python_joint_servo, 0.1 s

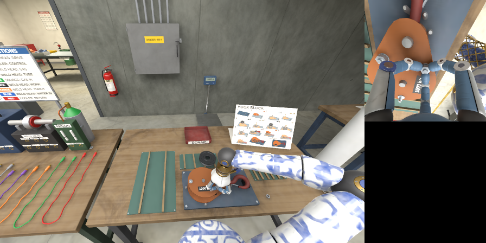R joints 74 63 89 137 -72 69 -108, 367 -28 67, 1 0 -100, -98 21 -1, 14, tips 0 -15 133, 13 8 133, -13 8 133. Torso joints 578. Base. Camera 27 151 745, 80 0 -60, -1 -100 0
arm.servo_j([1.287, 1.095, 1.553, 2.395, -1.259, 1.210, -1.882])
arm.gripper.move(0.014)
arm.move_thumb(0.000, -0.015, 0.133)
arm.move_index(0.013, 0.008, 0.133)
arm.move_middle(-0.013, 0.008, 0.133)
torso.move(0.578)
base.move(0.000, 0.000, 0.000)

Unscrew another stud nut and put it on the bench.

arm.servo_j([1.287, 1.091, 1.547, 2.387, -1.249, 1.210, -1.856])
arm.gripper.move(0.000)
arm.move_thumb(0.000, -0.011, 0.130)
arm.move_index(0.007, 0.003, 0.129)
arm.move_middle(-0.007, 0.004, 0.129)
